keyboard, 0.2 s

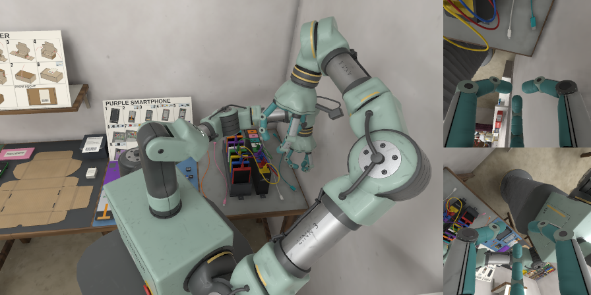R 144 437 531, -22 97 -13, -84 -26 -49, 44, tips 0 -30 147, 26 15 147, -26 15 147. L 320 786 787, 8 97 -23, 65 13 75, 18, tips 0 17 133, 15 -9 132, -15 -9 133. Base. Camera 1002, 1 66 75, 100 -2 0

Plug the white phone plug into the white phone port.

R> w1 x1 L> f52 s1
